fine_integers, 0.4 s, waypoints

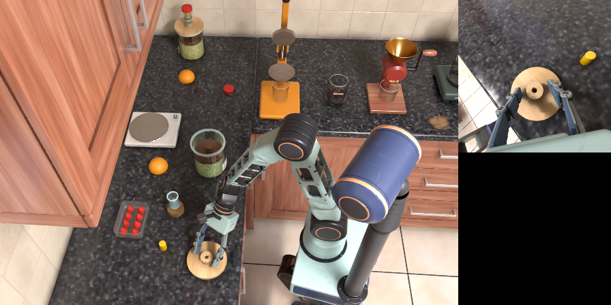R 385 124 45, 19 51 -84, 94 -35 0, 66. Base. Camera 66 735 1445, 21 -58 -78, -96 -29 -4
38532,12375,4524,-22529,-15583,-6601,6604,0,0,0

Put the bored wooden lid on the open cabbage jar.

38518,12413,4525,-22552,-15583,-6658,2603,9,-34,0
